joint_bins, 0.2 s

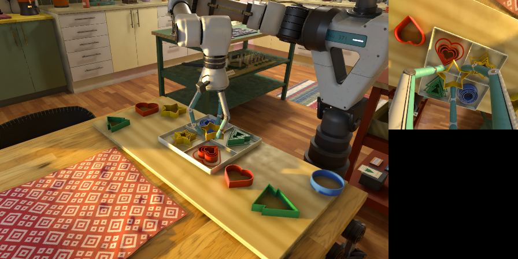R joints 118 51 -108 115 -81 82 -24, 467 -155 76, 0 0 -100, -6 -100 0, 52, tips 0 -30 199, 26 15 199, -31 18 199. Torso joints 217. Base. Camera 946 400 503, -52 -70 -50, -80 59 1

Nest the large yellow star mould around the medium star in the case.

128 140 125 113 127 130 128 54 128 128 128 129 129 128 129 128 128 128 128 128 128
